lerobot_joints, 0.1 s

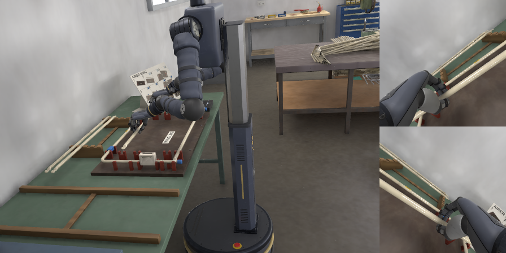R joints -14 33 -39 119 -35 -51 65, 396 -156 933, 34 1 -94, 94 2 34, 10, tips 15 35 124, 24 60 126, 7 60 125, -10 42 56, -22 41 51. L joints -13 36 -42 120 -37 -55 71, 388 164 932, 34 1 -94, -94 -2 -34, 9, tips 15 -34 125, 23 -58 126, 6 -58 125, -10 -43 56, -22 -42 51. Torso joints 896. Base. Camera -301 1628 1562, 25 -89 -37, -97 -23 -11
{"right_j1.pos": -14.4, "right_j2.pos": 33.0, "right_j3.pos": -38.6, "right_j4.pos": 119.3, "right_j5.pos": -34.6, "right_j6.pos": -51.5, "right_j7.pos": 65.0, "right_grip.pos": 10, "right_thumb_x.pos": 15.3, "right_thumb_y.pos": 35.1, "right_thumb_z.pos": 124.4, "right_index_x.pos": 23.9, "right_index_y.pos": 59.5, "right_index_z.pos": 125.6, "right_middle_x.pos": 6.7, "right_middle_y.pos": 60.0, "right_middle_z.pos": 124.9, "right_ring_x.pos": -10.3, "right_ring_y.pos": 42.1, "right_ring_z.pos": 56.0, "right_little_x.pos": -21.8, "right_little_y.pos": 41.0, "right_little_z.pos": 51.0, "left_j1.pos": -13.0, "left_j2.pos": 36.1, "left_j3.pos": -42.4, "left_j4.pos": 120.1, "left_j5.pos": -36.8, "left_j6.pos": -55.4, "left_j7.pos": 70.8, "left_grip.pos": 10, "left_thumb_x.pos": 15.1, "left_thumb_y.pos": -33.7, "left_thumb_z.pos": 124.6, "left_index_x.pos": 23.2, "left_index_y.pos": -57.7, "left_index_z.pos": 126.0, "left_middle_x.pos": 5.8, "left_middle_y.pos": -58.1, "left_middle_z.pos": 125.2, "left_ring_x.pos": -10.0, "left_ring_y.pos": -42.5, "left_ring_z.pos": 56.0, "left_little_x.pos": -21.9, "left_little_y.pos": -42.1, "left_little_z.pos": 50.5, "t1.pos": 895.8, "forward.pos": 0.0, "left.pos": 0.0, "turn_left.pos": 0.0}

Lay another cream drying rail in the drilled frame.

{"right_j1.pos": -25.1, "right_j2.pos": 34.6, "right_j3.pos": -38.5, "right_j4.pos": 124.2, "right_j5.pos": -44.5, "right_j6.pos": -51.0, "right_j7.pos": 70.1, "right_grip.pos": 0, "right_thumb_x.pos": 16.0, "right_thumb_y.pos": 47.0, "right_thumb_z.pos": 120.6, "right_index_x.pos": 22.8, "right_index_y.pos": 53.7, "right_index_z.pos": 123.8, "right_middle_x.pos": 6.2, "right_middle_y.pos": 54.2, "right_middle_z.pos": 122.3, "right_ring_x.pos": -10.5, "right_ring_y.pos": 42.3, "right_ring_z.pos": 55.8, "right_little_x.pos": -21.4, "right_little_y.pos": 41.0, "right_little_z.pos": 50.9, "left_j1.pos": -22.9, "left_j2.pos": 37.9, "left_j3.pos": -43.3, "left_j4.pos": 124.6, "left_j5.pos": -46.8, "left_j6.pos": -56.1, "left_j7.pos": 75.9, "left_grip.pos": 0, "left_thumb_x.pos": 15.5, "left_thumb_y.pos": -45.4, "left_thumb_z.pos": 121.3, "left_index_x.pos": 22.1, "left_index_y.pos": -51.1, "left_index_z.pos": 123.8, "left_middle_x.pos": 6.2, "left_middle_y.pos": -52.7, "left_middle_z.pos": 123.0, "left_ring_x.pos": -10.5, "left_ring_y.pos": -42.0, "left_ring_z.pos": 56.6, "left_little_x.pos": -21.5, "left_little_y.pos": -42.1, "left_little_z.pos": 50.4, "t1.pos": 895.3, "forward.pos": 0.0, "left.pos": 0.0, "turn_left.pos": 0.0}
